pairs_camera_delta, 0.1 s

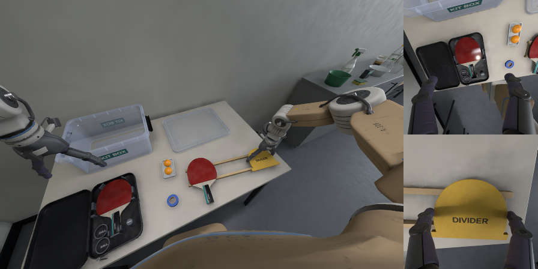R 330 128 755, -1 67 74, 96 -19 18, 126, tips 0 -78 144, 0 77 145. L -384 105 408, 0 67 74, 97 -19 18, 126, tips 0 75 146, 0 -74 147. Base. Head -15 48. Camera 1456, 0 -67 -74

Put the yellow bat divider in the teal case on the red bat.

R: position x=-1 y=-21 z=-22 rotation rx=+0.0 ry=+0.1 rz=+0.0 grip=-3 thumb thumb_x=+0 thumb_y=+10 thumb_z=+4 index index_x=+0 index_y=-15 index_z=+5 | L: position x=+0 y=+0 z=+0 | base forward=+0 left=+0 turn_left=+0.0
